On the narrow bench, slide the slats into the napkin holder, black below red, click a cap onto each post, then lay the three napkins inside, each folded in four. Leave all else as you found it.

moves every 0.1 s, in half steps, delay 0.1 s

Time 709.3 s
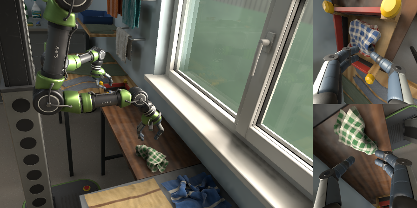C528 R509671489499600509400500491047t500467645i512532646m488531647e413607449 L435675630548584525426555461026t500522645i512479646m488479647e385610546

L521454524504494495500
L516464518504494495500
L508476511
hold
L501494502
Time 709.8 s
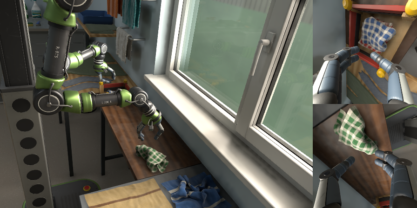C528 R509671489499600509400500491047t500467645i512532646m488531647e413607449 L439666635550581530430558459026t500522645i512479646m488479647e386610548

hold
hold
hold
L500508500498502504500
L503518500496504508500
L507532500492506513500
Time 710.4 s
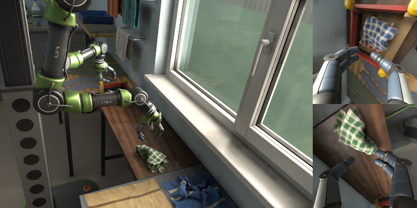C528 R509671489499600509400500491047t500467645i512532646m488531647e413607449 L439666636550581530430558459026t500522645i512479646m488479647e386610549

L510544500489506518500
L514552502488508521500
L512554503487508522500
L513556500488510521500
L509556496490512520500
